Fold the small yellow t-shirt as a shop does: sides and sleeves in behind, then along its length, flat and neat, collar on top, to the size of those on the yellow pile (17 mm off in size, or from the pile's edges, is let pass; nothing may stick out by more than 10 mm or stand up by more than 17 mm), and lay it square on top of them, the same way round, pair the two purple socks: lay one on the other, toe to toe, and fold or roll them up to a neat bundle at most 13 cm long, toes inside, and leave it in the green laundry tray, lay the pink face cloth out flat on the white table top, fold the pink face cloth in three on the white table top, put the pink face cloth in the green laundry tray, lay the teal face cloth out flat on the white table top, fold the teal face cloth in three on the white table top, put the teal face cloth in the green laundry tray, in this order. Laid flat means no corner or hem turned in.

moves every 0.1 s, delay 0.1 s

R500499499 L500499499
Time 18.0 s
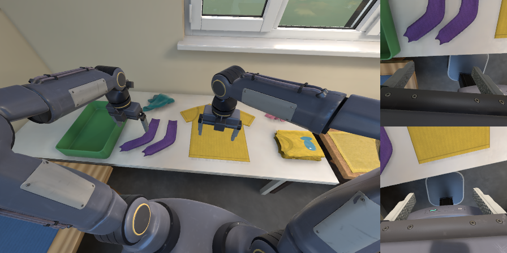C551 R525613325500600500598500479110e574537266 L441620341500600500598500479110e428535268 E512551

E491501
E467503
R501500499 E434505
E399507
E374509
E363510
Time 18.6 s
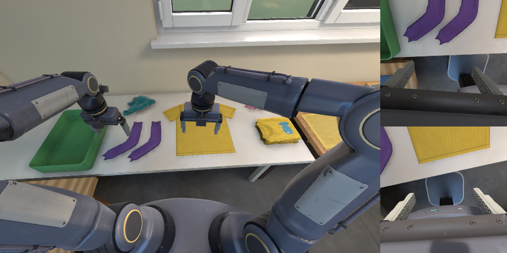C552 R504612328500600500600500499110e564537281 L418620326500600500600500500110e421535252 E500552

E368510
E388509
R501499499 E421506
hold
hold
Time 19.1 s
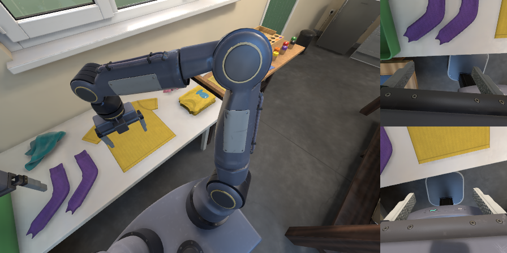C555 R443611311500600500581500559110e520536309 L375618258500600500581500559110e422534201 E464555

hold
hold
hold
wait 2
E506501
E524502
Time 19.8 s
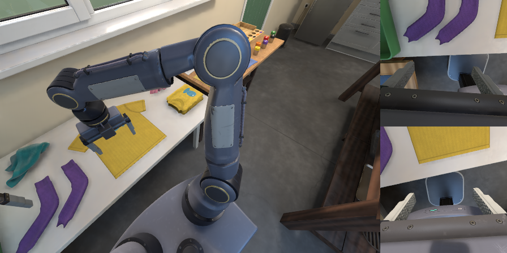C555 R438611307500600500577500564110e514536310 L374618250500600500577500564110e424533196 E460555

E552503
E584505
E614506
E638508
E656508
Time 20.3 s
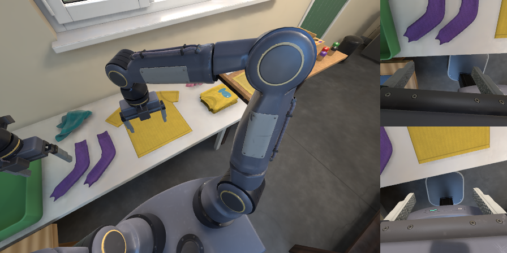C556 R469611324500600500594500533110e542535301 L389618293500600500594500534110e417533225 E480556

E666509
E666509
E658509
E641508
E616507
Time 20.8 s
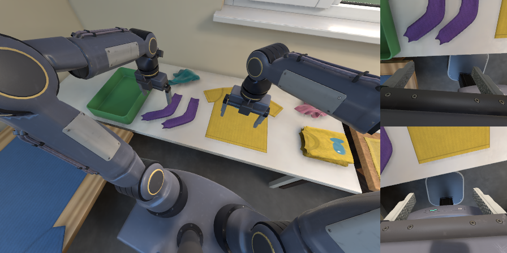C559 R552610316500600500588500452110e582534246 L475617355500600500588500452110e443532289 E529559

E585505
E550503
hold
hold
hold
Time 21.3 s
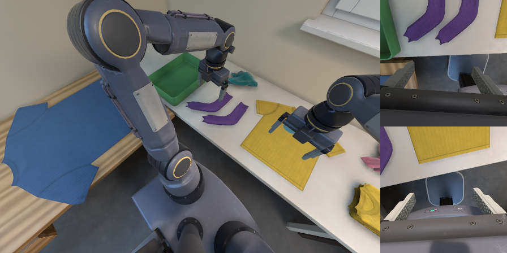C560 R580609292500600500565500424110e583534216 L522616356500600500565500424110e468531306 E550560

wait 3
E498499
E483498
E454495
E418491
E388488
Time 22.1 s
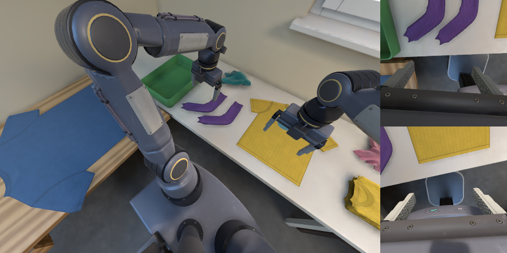C559 R573609299500600500571500430110e584534223 L510617357500600500571500430110e461532302 E544559

E372486
E373487
E390488
E421492
hold
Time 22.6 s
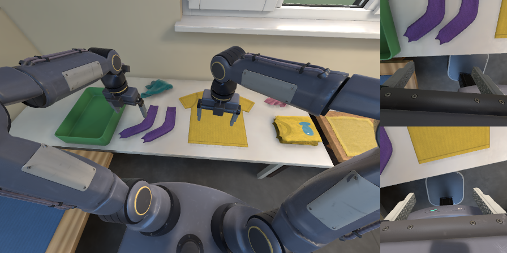C556 R519611327500600500599500484110e572535272 L434618338500600500599500484110e426533265 E509556

hold
hold
hold
hold
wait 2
B504501497
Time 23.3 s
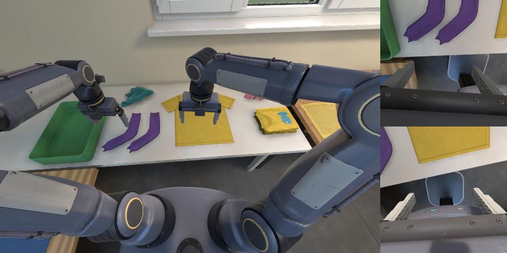C555 R509611329500600500600500495110e567536279 L423618331500600500600500495110e422533257 E503555

B516503488
L501500500 B532506476
B545508467
B549508465
B545507467
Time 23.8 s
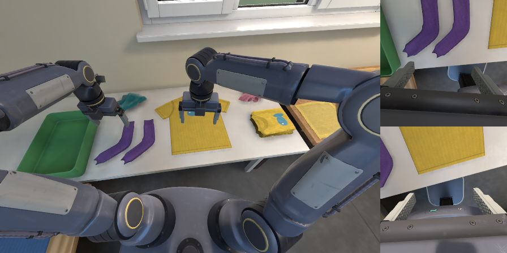C555 R509611329500600500600500495110e567536277 L423618331500600500600500495110e423533253 E503555

B534506475
B516503487
hold
hold
hold
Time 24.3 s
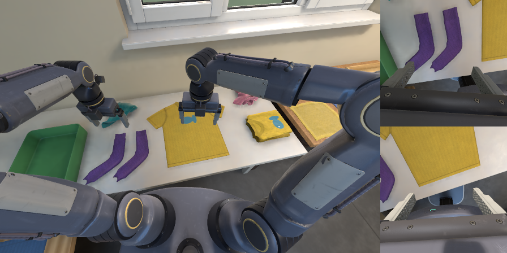C555 R509611328500600500600500495110e567535278 L423618330500600500600500495110e422533256 E503555

hold
hold
hold
hold
hold
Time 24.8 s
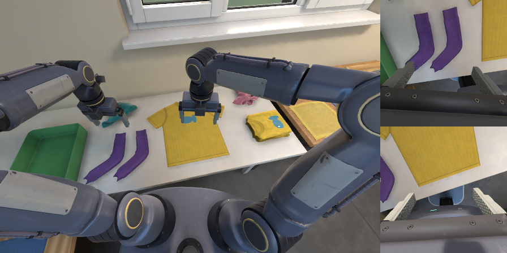C555 R509611329500600500600500495110e567536279 L423618330500600500600500495110e422533257 E503555

hold
R499503498 L503500504
R498508497500499500495 L505501509501499500495
R496514495500498500500 L508503516501498500500
R495518494500498500490 L510505521501498500490
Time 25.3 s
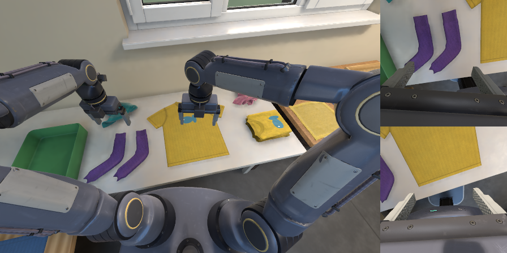C555 R508613328500600500600500496110e566536279 L424619333500600500600500496110e422534258 E503555

R494522493500497500500 L512506526501497500500
R493525493500497500488 L514507529502497500491
R492526493500497500500 L515509530502497500500
R492525493500497500495 L514510529502497500495
R493525492500496500500 L514510529502497500500
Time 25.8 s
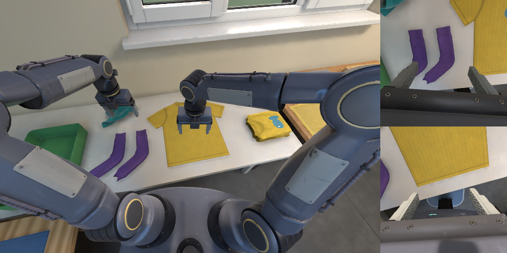C555 R504626325500600500600500501091e564537283 L431623348500600502600500501091e423536272 E503555

R493523493501496501495 L514510528502497501495
R493522493501497501500 L515511527502496501500
R494522494500497500496 L515512527502496500496
R494522494500497500500 L514512526502497500500
R494521494500497500495 L513513525502497500495
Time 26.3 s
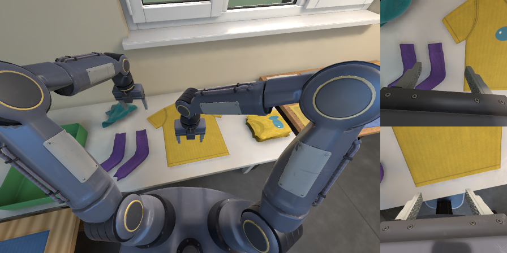C555 R500638322500600500600500507082e559539288 L438629363499600505600500507082e426540287 E503555

R494520494500497500500 L514513525502497500500
R494520495500496500496 L514514525502497500496
R495519495500496500500 L514514524502497500500
R495518495500497501495 L514515523502497500495
R495518495500497501500 L515515523502497500500
